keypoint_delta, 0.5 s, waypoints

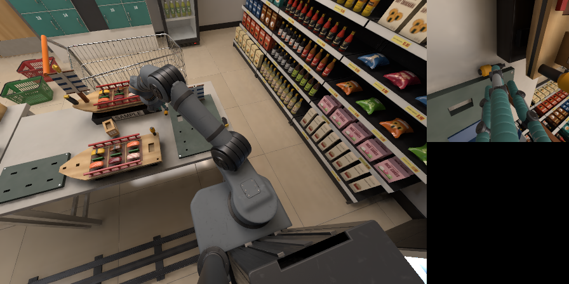R -303 674 669, 0 88 48, -84 -26 48, 35. Base. Camera 727, 0 85 53, 100 0 0

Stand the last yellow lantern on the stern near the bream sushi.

R495510502505492514502493508 B500500500
